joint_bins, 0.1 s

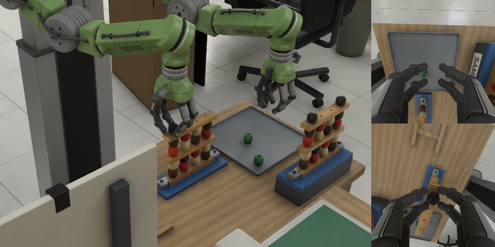R joints -20 -13 62 59 128 137 -51, 472 -57 190, 0 0 -100, -95 -32 0, 18, tips 19 -17 147, 18 17 147, -18 17 147, -18 -17 146. L joints 12 5 27 73 48 -132 -144, 509 292 131, 0 0 -100, 100 1 0, 22, tips 19 19 147, 18 -19 146, -18 -19 147, -18 19 146. Torso joints 845. Base. Camera 1361 -853 1019, -60 57 -57, 67 74 3

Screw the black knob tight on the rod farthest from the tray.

128 125 135 122 132 123 86 37 128 128 128 128 128 128 128 128 128 128 128 128 128 128 128 128 128 128 128 43 128 128 128 128 128 128 128 128 128 128 128 128 128 128 128 128
